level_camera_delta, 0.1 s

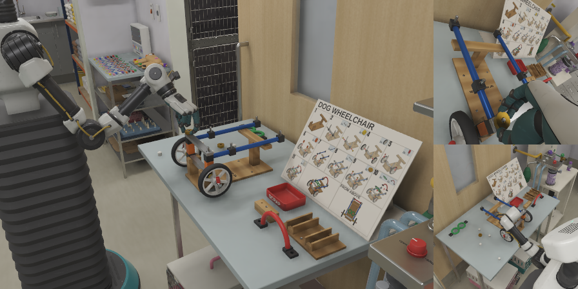R -128 563 1354, 1 100 0, 89 -1 -45, 20, tips 11 29 123, 23 64 125, 5 64 125, -10 43 56, -22 42 51. Base. Camera 734, -2 42 91, 100 5 0

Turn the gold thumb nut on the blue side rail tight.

R500500501500511500485t515534485i497482494m501484493r500499500l500500500 B500500500
